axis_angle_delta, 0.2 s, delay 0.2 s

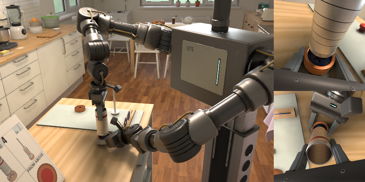R 425 -290 138, 0 -1 -100, 62 78 0, 50. L 423 -284 17, 27 -87 -42, -96 -29 0, 65. Base. Camera 865 629 696, -52 -75 -41, -82 58 -2

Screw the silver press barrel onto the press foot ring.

right position: -0.1 0.4 -0.9; rotation: 0.50 0.11 -0.86 0.2; gripper: 4.5
left position: 0.0 -0.1 0.0; gripper: 5.5
base: 0.0 0.0 0.0
